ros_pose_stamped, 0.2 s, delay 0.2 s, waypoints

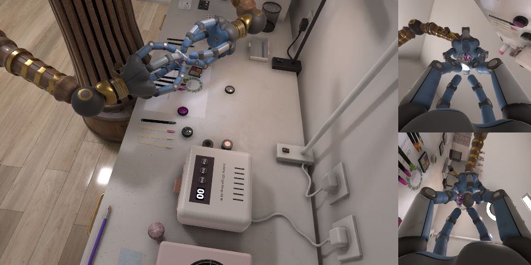R 634 -19 908, 0 100 0, 50 0 86, 43, tips 0 -37 179, 35 4 179, 0 26 176, -26 0 176. L 637 26 925, 1 -100 0, 27 1 -96, 33, tips 0 27 179, 20 -1 177, 0 -25 178, -25 0 179. Camera 1131 -360 1442, -40 38 -84, 61 79 7
right_pose: {position: {x: 0.6340, y: -0.0192, z: 0.9085}, orientation: {x: -0.185, y: -0.681, z: -0.684, w: 0.185}}
right_gripper: {position: 0.0434}
right_thumb: {thumb_x: 0.0000, thumb_y: -0.0373, thumb_z: 0.1787}
right_index: {index_x: 0.0350, index_y: 0.0036, index_z: 0.1785}
right_middle: {middle_x: 0.0000, middle_y: 0.0257, middle_z: 0.1757}
right_ring: {ring_x: -0.0261, ring_y: 0.0000, ring_z: 0.1757}
left_pose: {position: {x: 0.6365, y: 0.0259, z: 0.9248}, orientation: {x: 0.095, y: 0.702, z: -0.699, w: 0.100}}
left_gripper: {position: 0.0328}
left_thumb: {thumb_x: 0.0000, thumb_y: 0.0270, thumb_z: 0.1792}
left_index: {index_x: 0.0205, index_y: -0.0014, index_z: 0.1766}
left_middle: {middle_x: 0.0000, middle_y: -0.0254, middle_z: 0.1783}
left_ring: {ring_x: -0.0249, ring_y: -0.0003, ring_z: 0.1788}

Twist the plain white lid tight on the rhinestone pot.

right_pose: {position: {x: 0.6345, y: -0.0174, z: 0.9084}, orientation: {x: -0.187, y: -0.681, z: -0.684, w: 0.184}}
right_gripper: {position: 0.0430}
right_thumb: {thumb_x: 0.0000, thumb_y: -0.0357, thumb_z: 0.1787}
right_index: {index_x: 0.0321, index_y: 0.0036, index_z: 0.1780}
right_middle: {middle_x: 0.0000, middle_y: 0.0266, middle_z: 0.1757}
right_ring: {ring_x: -0.0269, ring_y: 0.0000, ring_z: 0.1757}
left_pose: {position: {x: 0.6385, y: 0.0221, z: 0.9308}, orientation: {x: 0.098, y: 0.701, z: -0.699, w: 0.102}}
left_gripper: {position: 0.0302}
left_thumb: {thumb_x: 0.0000, thumb_y: 0.0234, thumb_z: 0.1773}
left_index: {index_x: 0.0236, index_y: -0.0002, index_z: 0.1782}
left_middle: {middle_x: 0.0000, middle_y: -0.0252, middle_z: 0.1784}
left_ring: {ring_x: -0.0248, ring_y: -0.0003, ring_z: 0.1788}
